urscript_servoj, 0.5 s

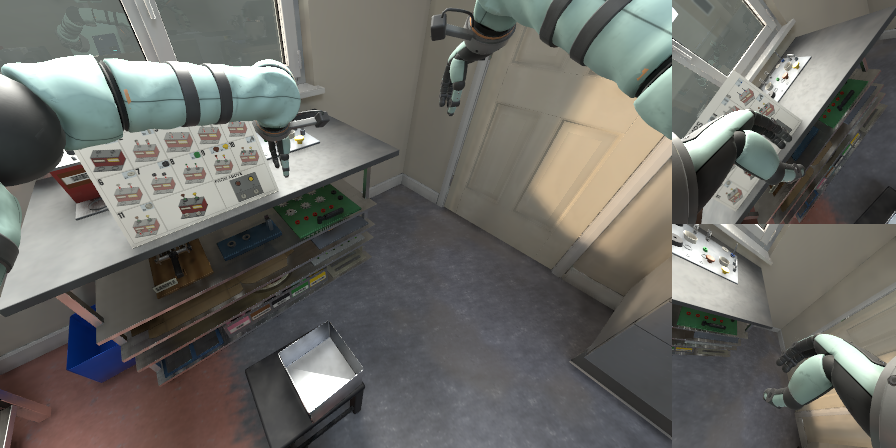R joints 119 38 -75 41 109 -92 59, 722 -152 321, 0 1 -100, 100 -4 0, 34, tips 12 16 104, 20 63 105, 6 62 105. L joints 122 47 -108 69 109 -81 104, 692 179 197, 0 0 -100, -86 -51 0, 34, tips 13 -16 105, 20 -63 106, 5 -62 106. Torso joints 182. Base. Head 6 30. Camera 193 2 486, 74 9 -67, 10 -99 -3
servoj([2.0759, 0.6710, -1.3097, 0.7150, 1.9048, -1.6002, 1.0282]) # right
rq_move(147) # right
set_thumb([0.012, 0.016, 0.104]) # right
set_index([0.020, 0.063, 0.105]) # right
set_middle([0.006, 0.062, 0.105]) # right
servoj([2.1311, 0.8144, -1.8764, 1.2064, 1.8955, -1.4209, 1.8072]) # left
rq_move(148) # left
set_thumb([0.013, -0.016, 0.105]) # left
set_index([0.020, -0.063, 0.106]) # left
set_middle([0.005, -0.062, 0.106]) # left
set_torso([0.182])
set_base([0.000, 0.000, 0.0000])
set_head([0.1033, 0.5248])

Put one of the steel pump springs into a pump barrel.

servoj([2.0745, 0.6764, -1.3091, 0.7191, 1.9050, -1.6000, 1.0275]) # right
set_thumb([0.013, 0.016, 0.104]) # right
servoj([2.1325, 0.8112, -1.8764, 1.2056, 1.8966, -1.4223, 1.8091]) # left
rq_move(147) # left
set_middle([0.005, -0.062, 0.105]) # left
set_base([0.000, 0.001, 0.0011])
